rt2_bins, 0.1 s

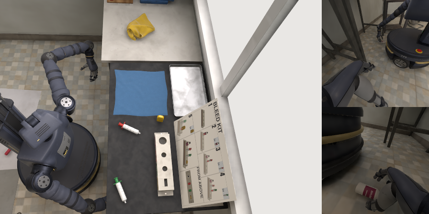R 405 -65 57, -45 -5 -89, -12 99 0, 67, tips 15 6 124, 24 88 125, 6 88 125, -10 40 66, -22 39 60. L 56 602 394, -41 -32 -85, -78 60 15, 96, tips 15 12 123, 21 -106 124, 4 -106 125, -13 -107 122, -28 -104 102. Base. Camera 578 -375 1995, 4 45 -89, 99 13 11

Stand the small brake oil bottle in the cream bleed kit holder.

0 128 128 126 128 127 129 76 128 128 128 128 128 128 128 128 128 128 128 128 128 128 128 128 128 128 128 128 128 0 128 128 128 128 128 128 128 128 128 128 128 128 128 128 128 128 128 128
